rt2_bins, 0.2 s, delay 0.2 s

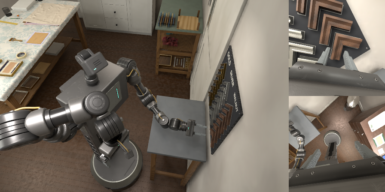R 394 -234 1476, 0 0 -100, 0 -100 0, 110. L 660 303 1050, 96 20 18, 27 -65 -71, 44. Base. Camera 643 -410 2198, -34 52 -79, 84 54 -1

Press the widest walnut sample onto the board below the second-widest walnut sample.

0 128 128 128 128 128 128 0 97 128 128 128 128 128 153 128 128 128
